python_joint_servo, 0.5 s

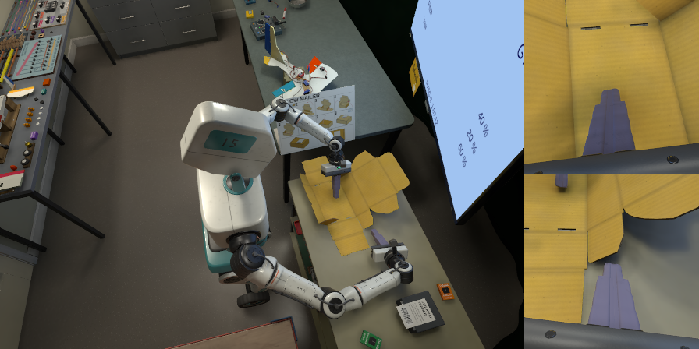R joints 59 34 -61 51 -64 72 -84, 593 -153 31, 7 79 -61, 99 -10 -2, 0. L joints 77 37 -94 82 -67 57 -50, 495 67 19, -8 -56 -82, -99 -7 14, 0. Torso joints 342. Base. Camera 106 -502 1303, 5 51 -86, 98 -20 -7
right.servo_j([1.031, 0.597, -1.056, 0.893, -1.108, 1.254, -1.473])
right.gripper.move(0.000)
left.servo_j([1.338, 0.641, -1.646, 1.428, -1.172, 1.003, -0.872])
left.gripper.move(0.000)
torso.move(0.342)
base.move(0.000, 0.000, 0.000)

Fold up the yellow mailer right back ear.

right.servo_j([1.044, 0.573, -1.090, 0.986, -1.162, 1.181, -1.358])
left.servo_j([1.315, 0.623, -1.660, 1.411, -1.178, 0.998, -0.878])
torso.move(0.341)
